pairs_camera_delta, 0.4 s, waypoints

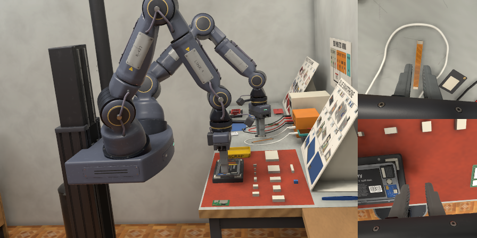R 144 151 1305, 10 97 22, -17 24 -96, 24. L 342 56 1750, 10 97 22, -28 -18 94, 16. Base. Camera 1286, -10 -97 -22

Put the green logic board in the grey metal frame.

R: position x=-20 y=+40 z=-111 rotation rx=-0.2 ry=+0.9 rz=+0.3 | L: position x=+0 y=+0 z=+0 | base forward=+0 left=+0 turn_left=+0.0
